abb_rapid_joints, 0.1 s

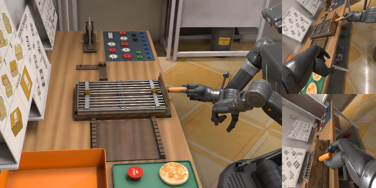R joints 47 -4 -59 113 -62 -114 158, 525 -48 877, 100 1 0, 1 -94 -33, 19, tips 14 28 124, 24 63 126, 6 62 125, -10 42 56, -22 41 51. L joints 119 77 -74 102 113 -84 -19, 470 342 971, 0 0 -100, -64 77 0, 21, tips 15 -21 124, 15 -72 126, 6 -44 74, -10 -40 66, -21 -39 60. Torso joints 129. Base. Camera 930 1404 1803, -12 -83 -54, -99 11 5
T_ROB_R: MoveAbsJ [46.7,-3.6,-58.7,113.2,-61.8,-114.5,158.1], vmax, fine, tool0;
T_ROB_R: g_MoveTo 19.2;
T_ROB_R: Set_thumb [14.1,28.2,124.3];
T_ROB_R: Set_index [24.1,62.9,125.6];
T_ROB_R: Set_middle [5.6,61.9,125.1];
T_ROB_R: Set_ring [-9.8,41.6,56.4];
T_ROB_R: Set_little [-22.0,41.1,51.4];
T_ROB_L: MoveAbsJ [118.8,76.7,-73.7,101.8,113.4,-83.8,-19.1], vmax, fine, tool0;
T_ROB_L: g_MoveTo 21.5;
T_ROB_L: Set_thumb [15.0,-21.4,124.1];
T_ROB_L: Set_index [14.9,-72.3,125.6];
T_ROB_L: Set_middle [6.5,-43.5,74.3];
T_ROB_L: Set_ring [-9.9,-40.3,66.0];
T_ROB_L: Set_little [-21.1,-38.9,59.7];
Set_torso [128.8];
Set_base [0.0,0.0,0.0];

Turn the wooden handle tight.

T_ROB_R: MoveAbsJ [46.9,-0.9,-62.0,111.5,-67.7,-112.4,148.5], vmax, fine, tool0;
T_ROB_R: g_MoveTo 20.9;
T_ROB_R: Set_thumb [14.1,27.2,124.3];
T_ROB_R: Set_index [24.1,64.9,125.6];
T_ROB_R: Set_middle [5.6,63.9,125.1];
T_ROB_R: Set_ring [-9.9,41.1,57.3];
T_ROB_R: Set_little [-21.9,40.2,52.5];
T_ROB_L: g_MoveTo 21.8;
T_ROB_L: Set_thumb [15.3,-20.6,124.1];
T_ROB_L: Set_index [14.8,-72.0,125.6];
T_ROB_L: Set_middle [6.5,-43.8,74.2];
T_ROB_L: Set_ring [-10.0,-40.4,65.5];
T_ROB_L: Set_little [-20.8,-38.8,59.7];
Set_base [0.1,-0.1,0.0];
